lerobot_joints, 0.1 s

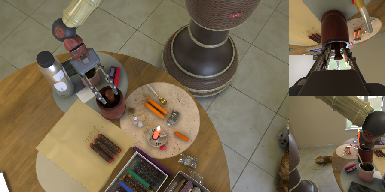R joints 67 60 26 40 54 72 61, 519 -618 138, 68 38 -63, -45 89 6, 44. Torso joints 263. Camera 960 -534 1120, -38 5 -92, 17 99 -2
{"j1.pos": 67.4, "j2.pos": 59.9, "j3.pos": 26.2, "j4.pos": 40.2, "j5.pos": 54.0, "j6.pos": 72.4, "j7.pos": 60.9, "grip.pos": 33, "t1.pos": 263.2}

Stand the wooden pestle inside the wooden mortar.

{"j1.pos": 67.4, "j2.pos": 59.6, "j3.pos": 26.4, "j4.pos": 40.4, "j5.pos": 54.0, "j6.pos": 72.2, "j7.pos": 60.9, "grip.pos": 35, "t1.pos": 263.2}
